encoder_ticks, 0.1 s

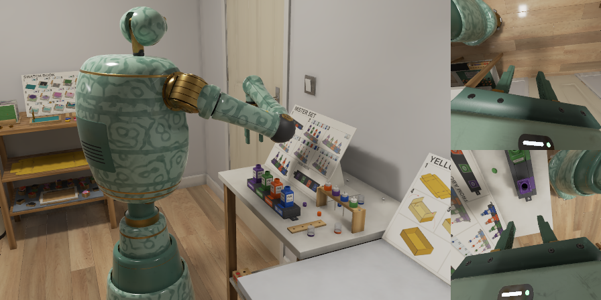R joints 61 42 -55 116 124 -139 53, 419 -200 184, 1 0 -100, -89 46 -1, 46. L joints 71 72 -70 109 117 -108 25, 418 386 178, 0 -1 -100, 71 71 0, 46. Torso joints 374. Base. Camera -801 -1175 691, 69 64 -33, 67 -74 -3
2737,2527,1422,3367,3455,462,2655,46,2852,2873,1254,3292,3379,820,2334,46,374,0,0,2048

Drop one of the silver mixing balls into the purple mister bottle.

2735,2529,1423,3369,3456,463,2654,46,2853,2873,1254,3294,3379,819,2337,46,374,28,48,1995
